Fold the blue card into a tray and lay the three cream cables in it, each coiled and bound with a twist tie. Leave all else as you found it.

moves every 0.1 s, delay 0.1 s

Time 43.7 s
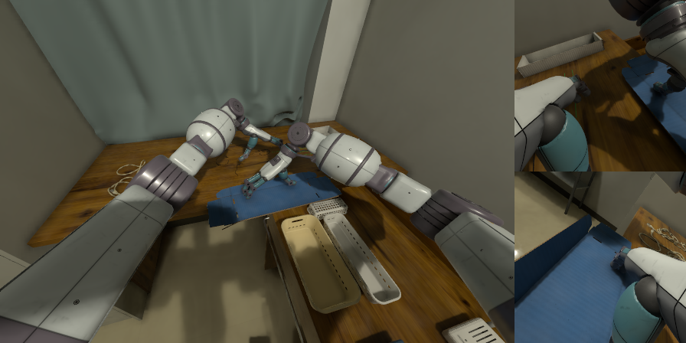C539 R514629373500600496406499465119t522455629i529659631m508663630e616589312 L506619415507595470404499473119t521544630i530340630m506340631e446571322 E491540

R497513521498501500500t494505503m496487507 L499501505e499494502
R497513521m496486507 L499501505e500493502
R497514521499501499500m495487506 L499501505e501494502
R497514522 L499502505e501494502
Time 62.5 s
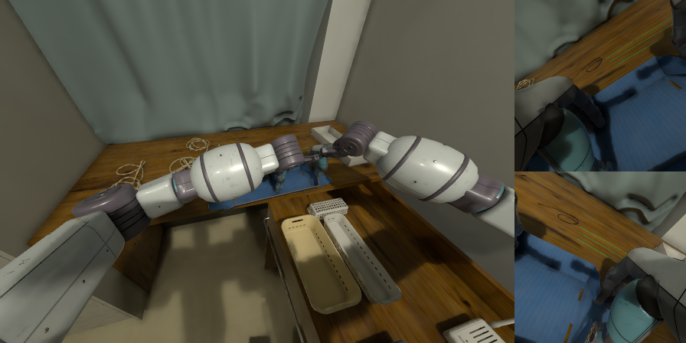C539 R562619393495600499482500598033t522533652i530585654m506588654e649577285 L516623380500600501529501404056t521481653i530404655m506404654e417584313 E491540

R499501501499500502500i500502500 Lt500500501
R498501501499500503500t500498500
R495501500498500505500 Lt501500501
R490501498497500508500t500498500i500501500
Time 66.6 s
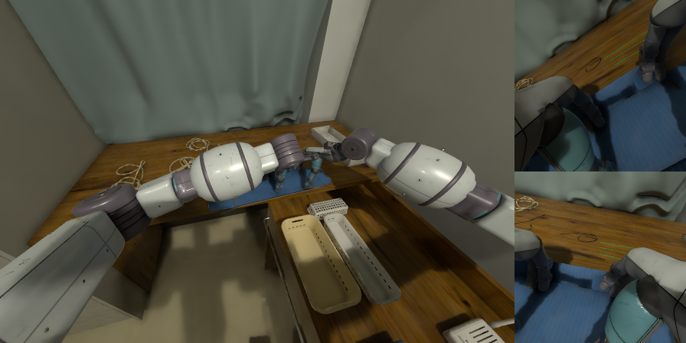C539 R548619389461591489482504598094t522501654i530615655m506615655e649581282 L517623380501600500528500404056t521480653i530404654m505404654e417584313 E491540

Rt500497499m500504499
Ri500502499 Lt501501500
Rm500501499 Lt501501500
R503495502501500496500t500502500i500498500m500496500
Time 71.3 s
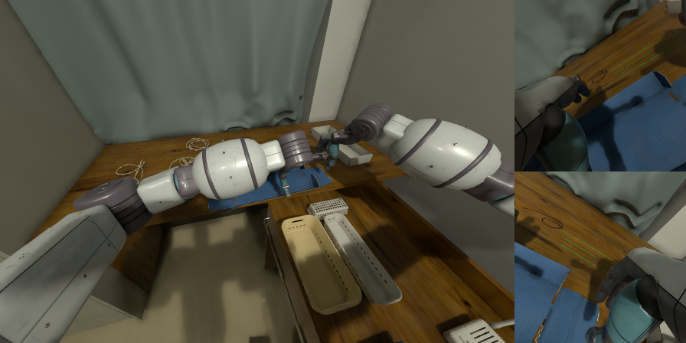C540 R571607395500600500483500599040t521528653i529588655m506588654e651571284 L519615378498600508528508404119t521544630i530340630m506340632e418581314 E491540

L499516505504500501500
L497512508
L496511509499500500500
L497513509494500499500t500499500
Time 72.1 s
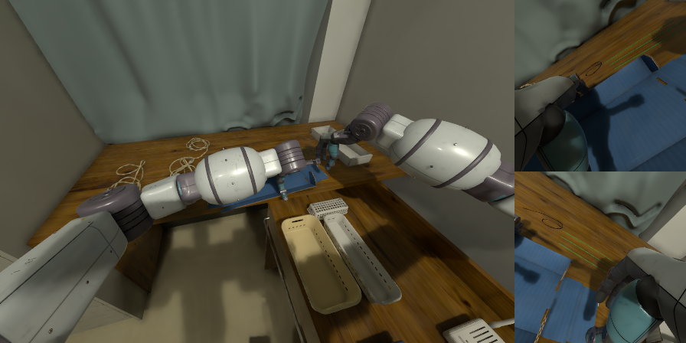C539 R571607396500600500483500599040t521528653i529588655m506588654e651571285 L518625382499600506529507404119t521545629i530336627m506335628e418585313 E491540

L501510496t500498501i499511508m500511507
L500510498497500499500i499512509m500512507
Li499514510m500514508
R500500501500499500500t500499500i500502500m500501500 L501509497i500515510m500515508
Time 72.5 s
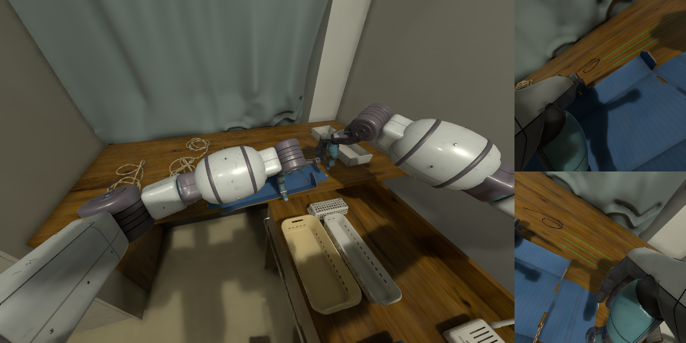C539 R571607395500600500483500599040t521528653i529588655m506588654e651571284 L518626381499600503529503404119t521545629i530333625m506333627e419585312 E491540

R499500502500492500500t500495500i500505500m500505500 L501508497i500516511m500516509
R499500503500485500500t500492500i500508500m500508500 L500507498i500515510m500515508
R499500503500481500500t500489500i500510500m500510500 L500506499t500497502i500514509m500513507e500499500
R499499503500480500500t500489500i500511500m500511500 L500504499498500500500m500511505e500498500
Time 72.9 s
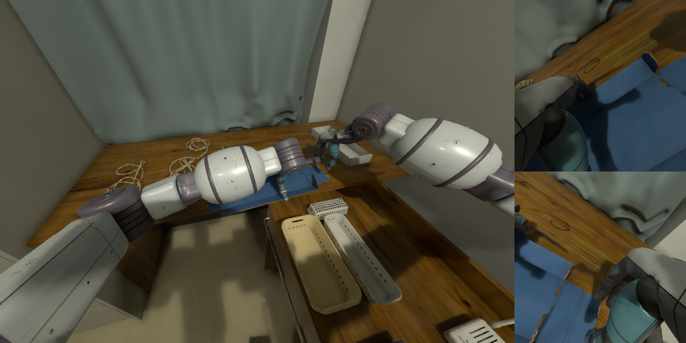C539 R570607396500600500472500596048t521524653i529592655m506593654e651570284 L518625381500600502529502404119t521545629i530341631m506340632e419585313 E491540

R498498503500480501500t500488500i500511500m500511500 L500496501i500496498m500495498e500496501
R498498502500480501500t500488500i500511500m500511500 L500494500500499500500t500501499i500490494m500491495
R499499501500481500500t500488500i500511500m500511500 L500495499i500490494m500490496
R499499502500481500500t500489500i500511500m500511500 L500495500501500500500m500495497
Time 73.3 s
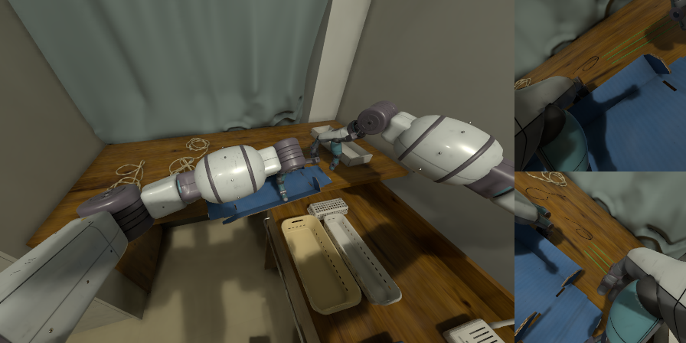C540 R570607396500600500449500586072t521512653i530604655m506605654e651570285 L518626380500600501529501404119t521542631i530348636m506347635e419584312 E491540

R498500502500481501500t500489500i500511500m500511500 L500496500501500500500t500502499
R498500502500480500500t500489500i500511500m500511500 L499496500
R499500502500480500500t500489499i500511499m500511500 L500496500
R498499502500481500500t501489497i500510498m500511499 L500496501
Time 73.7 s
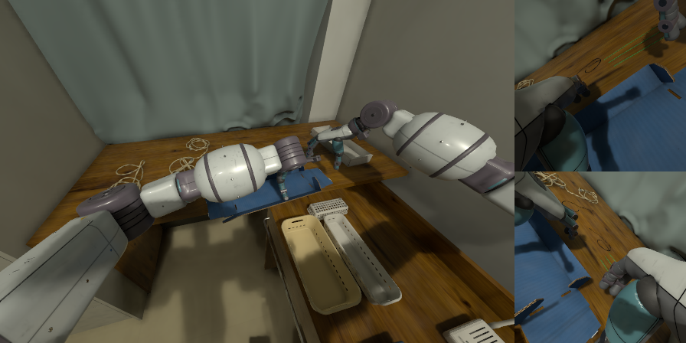C540 R569606397500600500424500565105t521495654i530621655m506620654e648571288 L518624380500600502529502404119t521544630i530341631m506340631e418584313 E491540

R499499502499481500500t501490496i500510496m500511497 L500496500501499500500
R498499502499480500500t500489495i500511495m500512496 L499496500
R498499503500480500500t500488494i500511494m500512494 L499496500
R498500502500481500500t500490494i500509494m500509494 L499496501500500501500
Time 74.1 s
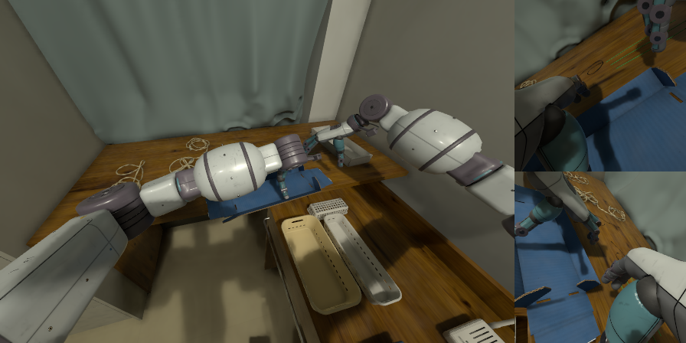C540 R568606398499600500409499541119t522483650i530633651m505634652e643573293 L518622380500600503530503405119t521545630i530341631m506340631e418583313 E491540

R499500502500481499500t500494496i500506496m500505496 L500496500
R498499502500481499500e485498518 L500496500
R498499502499481500500 L500496500501499500500
R498499502499481500500 L499496500
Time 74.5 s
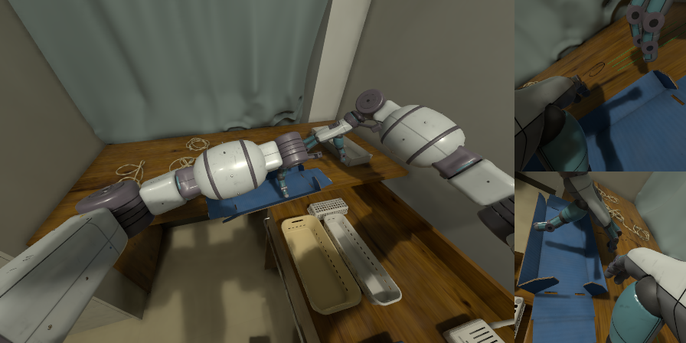C540 R568605399500600501401499517119t522474645i530642646m505643646e637574300 L517620381499600503530503405119t521545630i530341631m506340631e419582313 E491540

R497499502500482500500 L499496500501500500500
R495500501500484499500 L498496499502500501500
R493501499500486499500 L498495498
R493501499500488499500 L497495498502500501500e496495501
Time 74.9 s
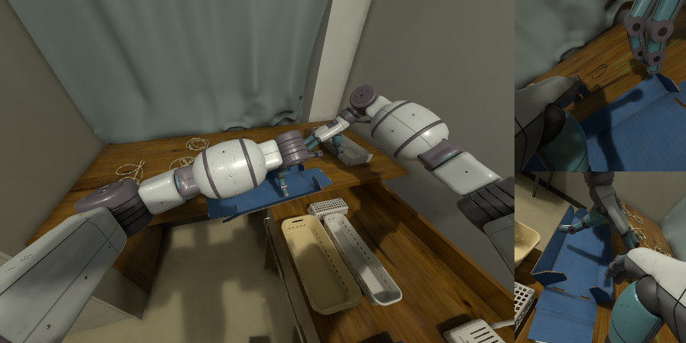C540 R566605399499600500401499487119t521473644i530643645m505643646e631574306 L517618380498600505531505405119t521545630i530341631m506340631e418582313 E491540

R491502498500490499500 L496496498503500501500e494495500
R490502498499492499500 L495496497504500501500
R488503497499494500500 L494496497504500501500
R486504496500496500500 L494496496504500501500
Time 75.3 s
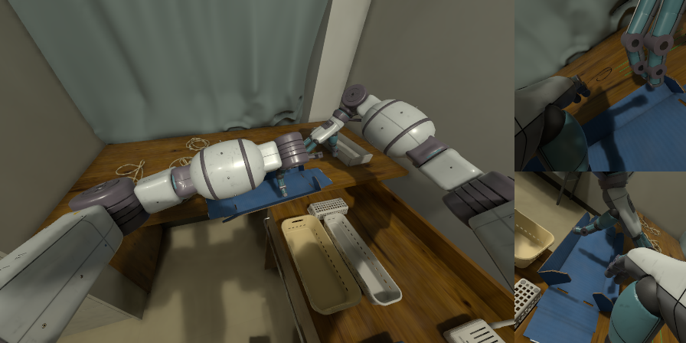C540 R563606399500600500404500473119t521473644i530643645m505643646e626574310 L516616380497600508531509405119t521545630i530341631m506340631e416580313 E491540

R485505495500498500500 L493496496505500502500
R484504494e498501501 L493496495506500502500
R484504494 L492496495506499502500
R483504494 L492496495505500502500
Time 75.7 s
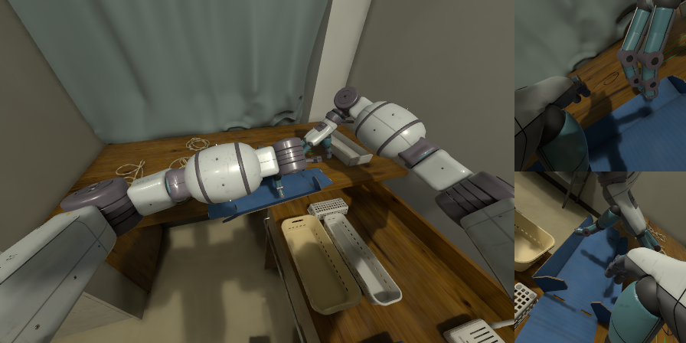C540 R557607397500600500405500468119t521473644i530643645m505643646e624575311 L512614378495598517531517406119t521545630i530341631m506340631e413580312 E491540

R483506494 L492497495505500502500
R485505495 L493497496505500502500
R490503497 L496498498
L499499499
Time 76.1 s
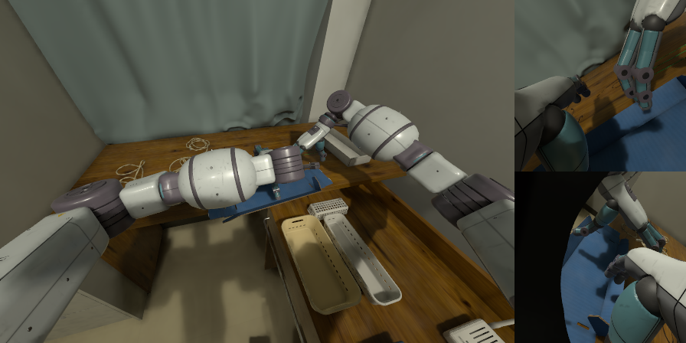C540 R551609395500600500405500468119t521473644i530643645m505643646e623577311 L509613377492597523530525408119t521545630i530341631m506340631e410579311 E491540

L500500500500500500500
hold
R501501499
R501506492500499500500
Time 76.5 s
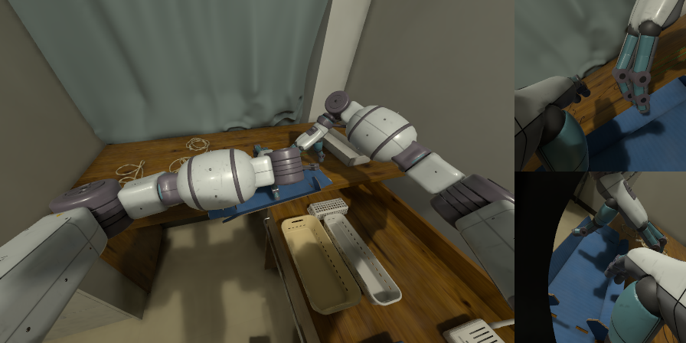C540 R549610394500600500405500468119t521473644i530643645m505643646e623577312 L509613377492596525530526408119t521545630i530341631m506340631e409579311 E491540

R502512485500498500500
R503516483500498501500
R503516485
R502517490
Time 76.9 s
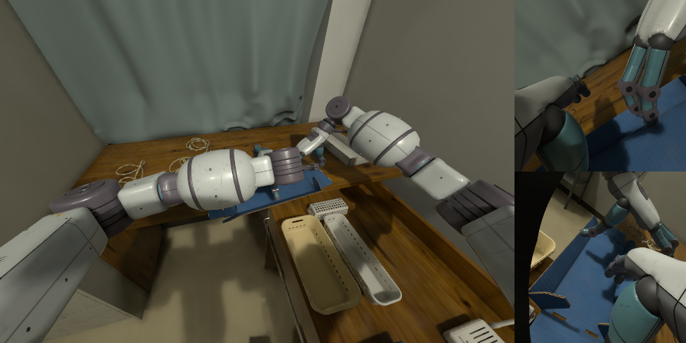C540 R549614389499600500406499466119t521473644i530643645m505643646e626580308 L509613377492596525530526408119t521545630i530341631m506340631e409579311 E491540

R501517495499499500500
R500517498
R499516500e501503498
R500517500
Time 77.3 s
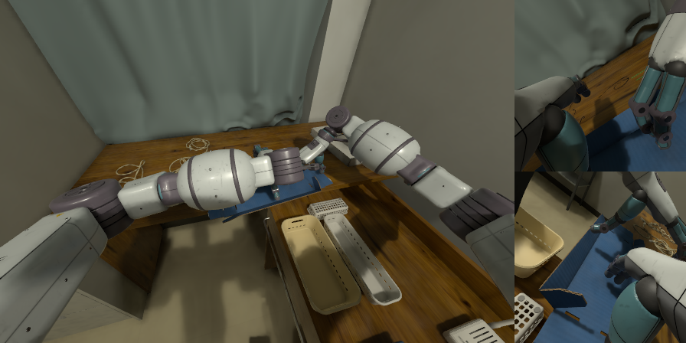C540 R550621387499600499406499465119t521473644i530643645m505643646e627583305 L509613377492596525530526408119t521545630i530341631m506340631e409579311 E491540

R500516501500501500500
R499510508500504500500 L499499502500502500500e496494500
R498510516500506499500 L498501506500505500500
R497510522500508500500 L498502509500506500500
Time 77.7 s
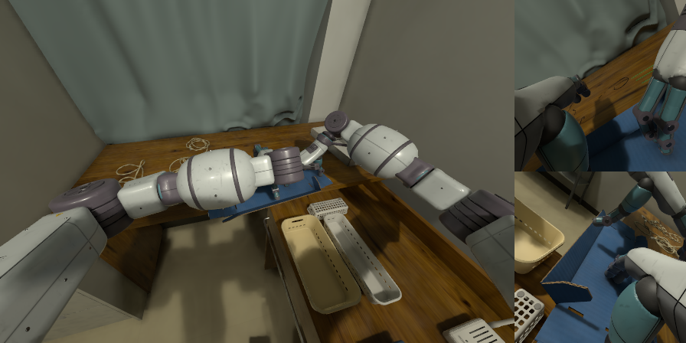C539 R550624388499600500406499467119t522473644i530643645m507644645e627583306 L509612377492596525529527408119t521545630i530341631m506340631e409579312 E491540

R497510522500508500500m498498502 L499503508500506500500
R499510515t496501500 L500501506500504500500
R501509507499502500500t495501500m497496503
Rt494502501m497495503
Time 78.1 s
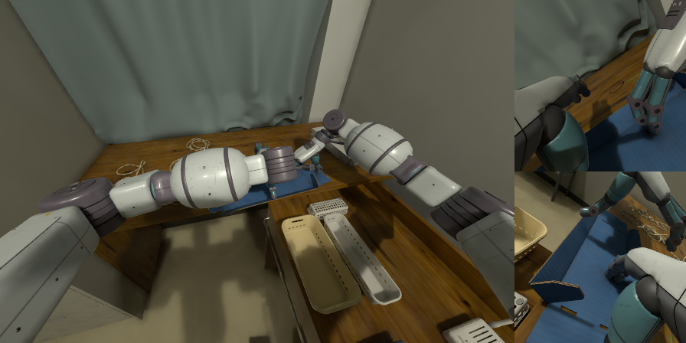C539 R549625395499600500403499476119t525472644i530643645m508646645e624584308 L508612379494596526522527406119t521545630i530341631m506340631e406577311 E491540

Rt496501501m496494503
R501510503t496502501m496493503
Rt496502501m496493503
Rt495503501m496493503 L500502503
Rm497492503 L500503504
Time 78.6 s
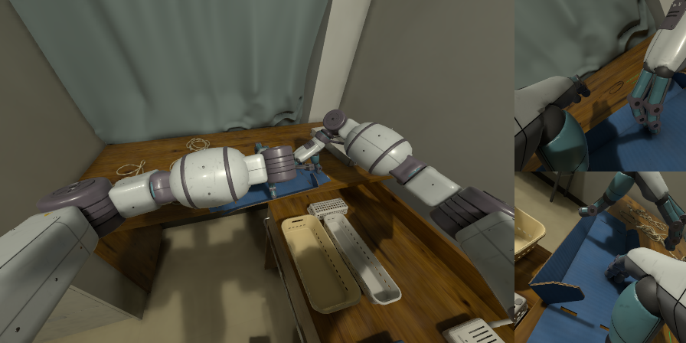C539 R549625395498600500403498477119t523472644i530643645m506646646e624584309 L508612379494596526522527406119t521545630i530341631m506340631e406577311 E491540

hold
Rt495504501m498492503
Rt494504501m498492503
hold
Rt495504501m499491503 L501501500500499500500
L504501491501496500500
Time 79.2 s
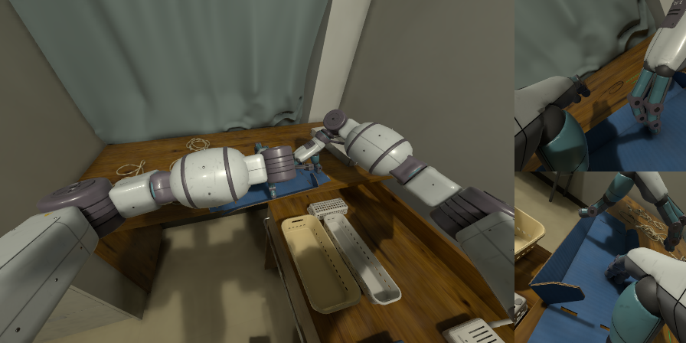C539 R549625395498600500403498477119t522472644i530643645m504645646e624584309 L508613380494596526522527406119t521545630i530341631m506340631e406578311 E491540

Rt496504501 L508502483502494501500
Rm500491503 L508506482503494501500e513506503
Rt497504501 L506512487503495502500e511506502
Rt497503501 L502517497503497502500e507507500
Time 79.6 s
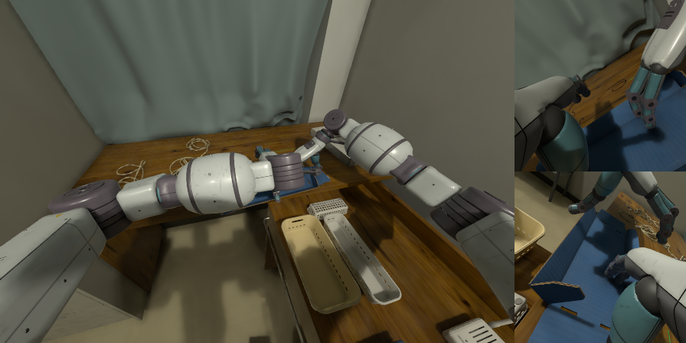C539 R549624395498600500403498477119t522473644i530643645m505644646e624584308 L510612375492596528527529408119t521545630i530341631m506340631e409580312 E491540

L500518505502499501500e503506498
Rm500491503 L497512511
L496505513
Rm500491503 L495501514
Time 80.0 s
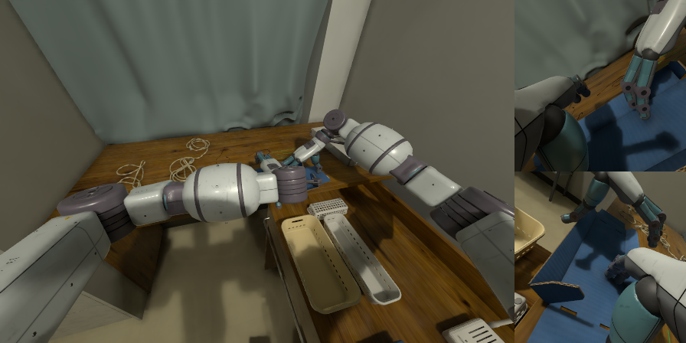C539 R549625395498600500403498477119t523473644i530643645m505644646e624584308 L510619374490594532530533411119t521545630i530341631m506340631e411582311 E491540

Rm501491503 L495500515499500500500
Rt498502501 L495501516498500500500t501499500
Rm503491503 L495502516498499499500
Rt499502501 L494504516498499499500e498496501
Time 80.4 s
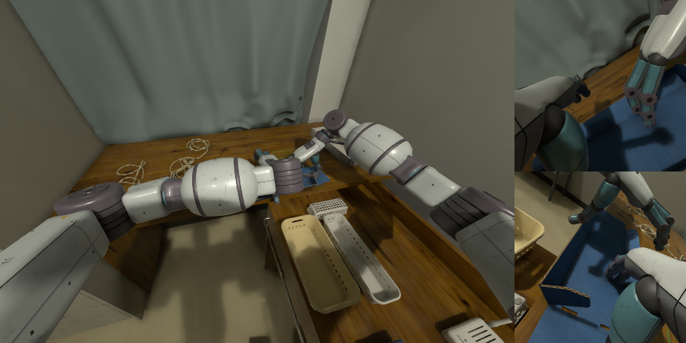C539 R549625396498600500403498478119t522474644i530643645m504644646e624584309 L509617378490595529530531410119t521545630i530341631m506340631e410581312 E491540

Rm503491503 L495506515497500499500
Rm503491503 L496509512494500498500
Rm503491503 L497512509491500497500
Rt499503501m503491503 L498514507489500497500t501498501
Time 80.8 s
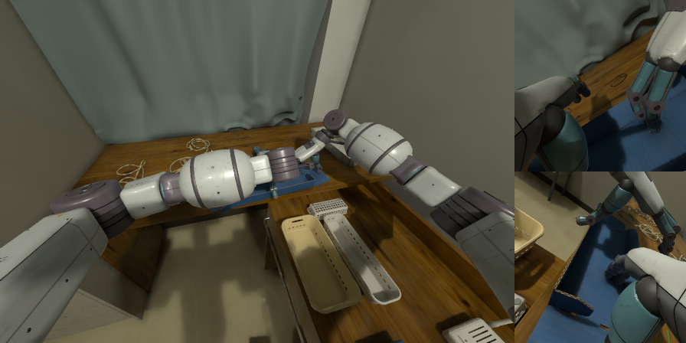C539 R549625396498600500402498478119t523473644i530643645m505643646e624584309 L508618382493598521531522407119t521545629i530341631m506340631e410580312 E491540

Rm503491503 L499515505489500497500
L499512504493500498500
Rm503491503 L499508503t502498501
hold
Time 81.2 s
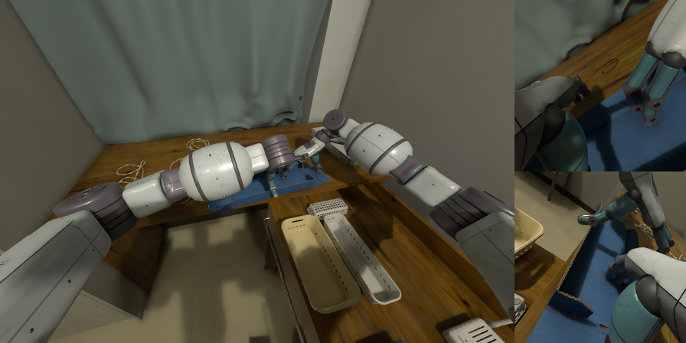C539 R549625396498600500402498478119t523473644i530643645m505643646e624584309 L508621383498600505531505405119t521545629i530341631m506340631e410582312 E491540

hold
Rt499502501 L500509502496499499500
L500512501490499497500t502497502e501503500
L500514501487500495500e502503500
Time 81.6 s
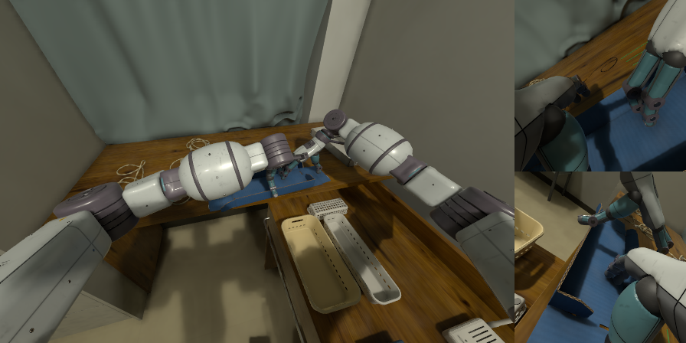C539 R549624396498600500402498478119t523473644i530643645m506642647e624584309 L508621383499600504531504405119t521545629i530341631m506340631e411582312 E491540

Rm502494502 L500512501488500496500t501496503i500502502m500502502
Rm501495502 L501508500t500494505i500505505m500505505
Rm501496502 L501504500i500505505
L501502500502500500500i500505505m500504505
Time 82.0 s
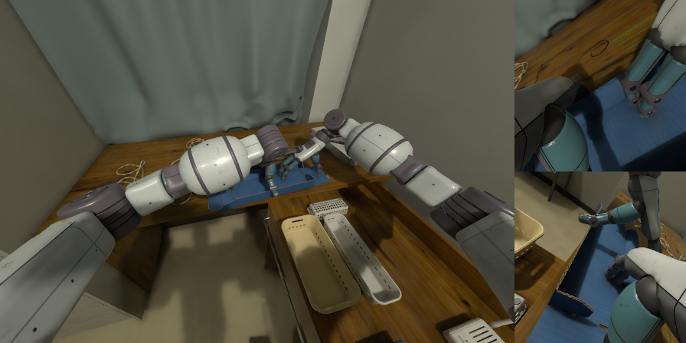C539 R549624396498600500403498478119t523473644i530643645m507641647e624584308 L508625381505599486531485406119t522545630i530342633m506342633e412583311 E491540

Rt498502501m500497502 L501502500502500501500i500505505m500505505
Rm500497502 L501502499502500501500t500500499i500501501m500500499
Rt497502501m500498502 L501502499502500501500t500497502i500502500m500501499
L501502500503500501500
